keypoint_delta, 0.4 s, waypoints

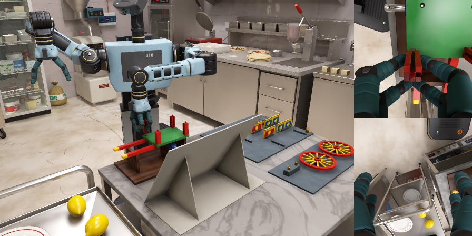R -510 281 1164, 0 100 0, 96 0 28, 112, tips 19 -66 131, 19 66 131, -19 66 131, -19 -66 131. L -157 488 1123, 0 100 0, 59 0 -81, 12, tips 18 14 130, 19 -14 130, -19 -6 127, -19 5 127. Base. Camera 645, -1 37 93, 100 2 0

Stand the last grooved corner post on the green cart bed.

R500500500 L501504500492501511506501492t500486494i500523489m500513493r500487493 B500500500
